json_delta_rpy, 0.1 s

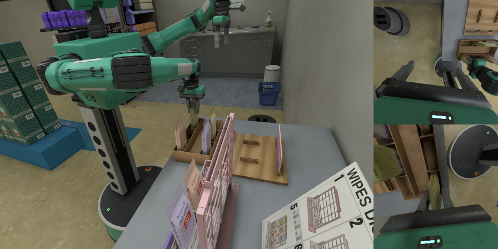R 445 109 129, 0 0 -100, -98 -18 0, 30. L 497 351 393, 0 0 -100, 0 -100 0, 110. Base. Camera 875 -636 562, -46 72 -51, 87 49 -9

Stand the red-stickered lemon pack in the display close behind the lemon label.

{}
